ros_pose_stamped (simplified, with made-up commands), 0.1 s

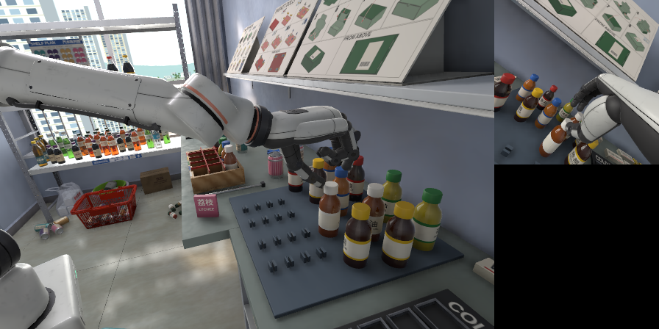R 689 -416 1006, 47 -16 -87, 82 -28 50, 40, tips 21 36 176, 34 97 178, 9 97 178, -14 57 94, -30 55 85. Base. Camera 291 -667 1219, 55 74 -39, 78 -63 -8
pose: {position: {x: 0.6893, y: -0.4165, z: 1.0055}, orientation: {x: 0.787, y: 0.561, z: 0.151, w: 0.209}}
gripper: {position: 0.0401}
thumb: {thumb_x: 0.0215, thumb_y: 0.0357, thumb_z: 0.1764}
index: {index_x: 0.0337, index_y: 0.0971, index_z: 0.1782}
middle: {middle_x: 0.0092, middle_y: 0.0973, middle_z: 0.1780}
ring: {ring_x: -0.0139, ring_y: 0.0569, ring_z: 0.0939}
little: {little_x: -0.0300, little_y: 0.0550, little_z: 0.0846}
base: {forward: 0.0000, left: 0.0000, turn_left: 0.000}

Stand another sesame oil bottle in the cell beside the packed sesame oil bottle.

pose: {position: {x: 0.6879, y: -0.4174, z: 0.9845}, orientation: {x: 0.787, y: 0.561, z: 0.151, w: 0.209}}
gripper: {position: 0.0313}
thumb: {thumb_x: 0.0215, thumb_y: 0.0397, thumb_z: 0.1764}
index: {index_x: 0.0337, index_y: 0.0921, index_z: 0.1782}
middle: {middle_x: 0.0092, middle_y: 0.0923, middle_z: 0.1780}
ring: {ring_x: -0.0140, ring_y: 0.0578, ring_z: 0.0932}
little: {little_x: -0.0297, little_y: 0.0551, little_z: 0.0847}
